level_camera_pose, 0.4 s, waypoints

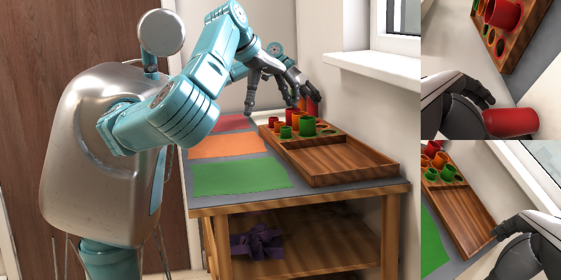R 115 224 1010, 0 100 0, 88 0 47, 96, tips 15 -12 123, 21 106 124, 4 106 125. L 344 360 1681, 50 85 16, -31 0 95, 58, tips 15 -10 124, 21 -83 125, 4 -83 125. Base. Camera 442, -2 28 96, 100 9 0
R529556503500600500588500547096t500500500i500500500m500500500 L586590670550585516469500595058t500500500i500500500m500500500 B500500500

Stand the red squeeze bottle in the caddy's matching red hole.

L586590670550585516469500595043t500493500i500509500m500509500
